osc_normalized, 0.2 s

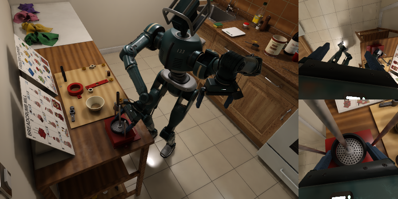R 599 61 95, 66 -24 -71, -34 -94 0, 103. L 438 432 433, 0 1 -100, 72 -69 0, 110. Base. Camera 1060 568 989, -57 -42 -71, -67 74 10

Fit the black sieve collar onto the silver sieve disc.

[0.001, -0.001, -0.015, 0.000, 0.000, 0.000, -0.69, 0.000, 0.000, 0.000, 0.000, 0.000, 0.000, -1.00, 0.000, 0.000, 0.000]
